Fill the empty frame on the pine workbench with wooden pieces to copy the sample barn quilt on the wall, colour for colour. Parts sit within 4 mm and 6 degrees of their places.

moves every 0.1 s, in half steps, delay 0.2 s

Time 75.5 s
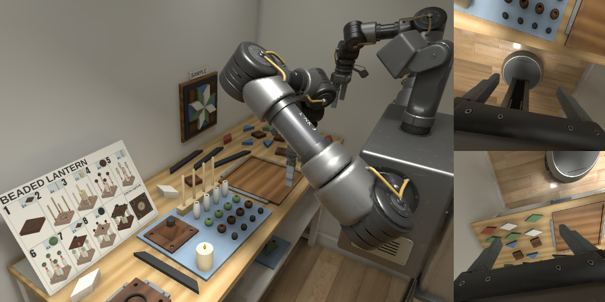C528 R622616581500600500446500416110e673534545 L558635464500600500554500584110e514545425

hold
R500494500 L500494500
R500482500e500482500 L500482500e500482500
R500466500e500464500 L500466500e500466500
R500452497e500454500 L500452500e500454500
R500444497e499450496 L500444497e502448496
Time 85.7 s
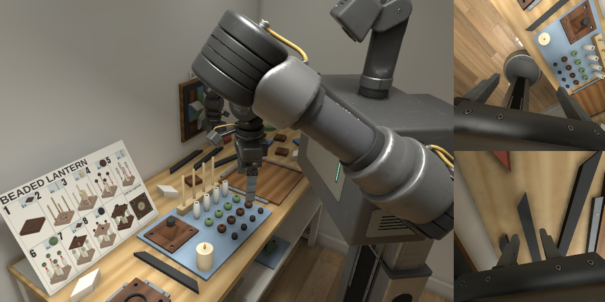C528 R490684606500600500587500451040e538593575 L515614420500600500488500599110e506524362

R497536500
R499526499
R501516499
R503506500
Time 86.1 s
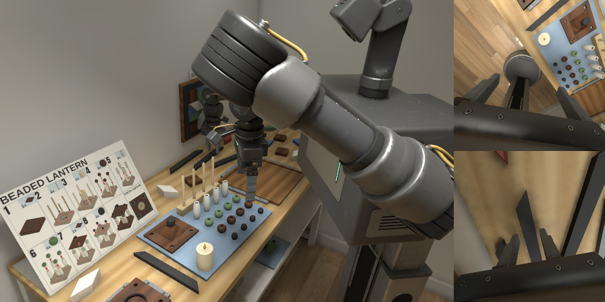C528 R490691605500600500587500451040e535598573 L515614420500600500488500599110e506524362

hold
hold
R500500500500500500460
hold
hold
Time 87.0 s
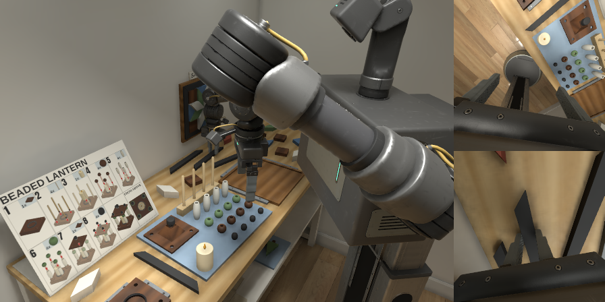C528 R490692606500600500587500451024e535598573 L515614420500600500488500599110e506524362

R536452489500474500500
R568458476500452500500
R596474466500434500500
R612488459499424501500
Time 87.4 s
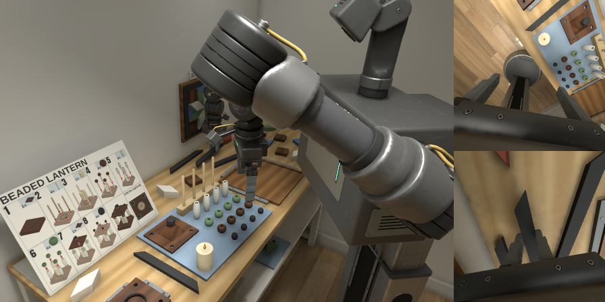C528 R494685604500600501592500461024e546588578 L515614420500600500488500599110e506524362

R618496454497420500500e566392510
R619498453497418500500e552408501
R619500455497416500500
R619500458499418499500
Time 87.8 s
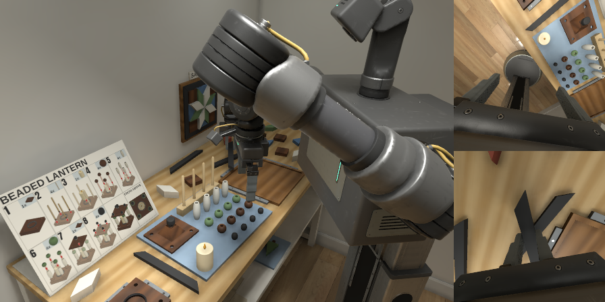C528 R516682596500600501599500514024e560566581 L515614420500600500488500599110e506524362

R613498461499422499500
R603498462497430500500
R586504470499440501500
R563510477500454500500
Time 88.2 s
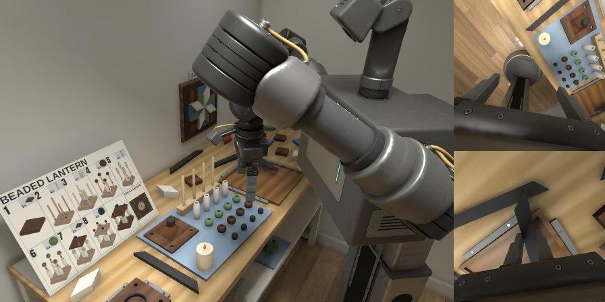C528 R540682587500600501575499566024e564554579 L515614420500600500488500599110e506524362

R537514487500474500500
R516516494499490499500
hold
R500504500
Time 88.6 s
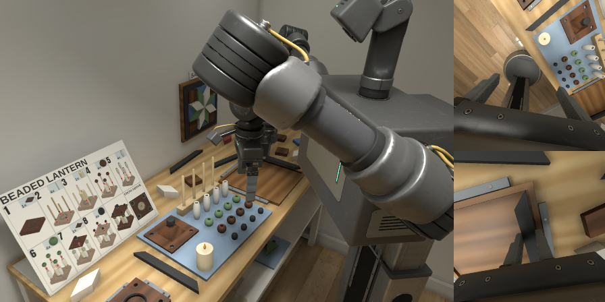C528 R552685583499600500555500584024e565554579 L515614420500600500488500599110e506524362

hold
hold
hold
R499504501
R498512504
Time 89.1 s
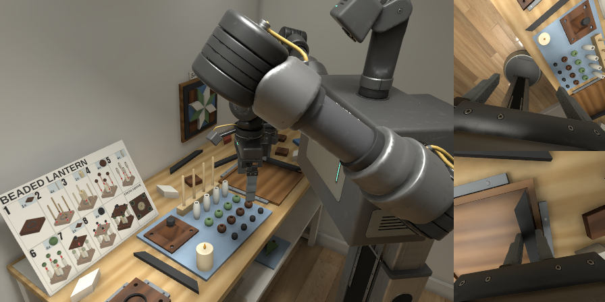C528 R552686583500600500554500584024e564554579 L515614420500600500488500599110e506524362

R500518503
R500520500
R500516500
R500510500
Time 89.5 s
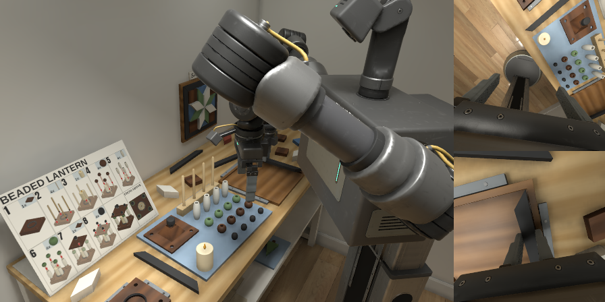C528 R551689584500600500554500584024e564557580 L515614420500600500488500599110e506524362

R503504500
hold
R501498501
hold
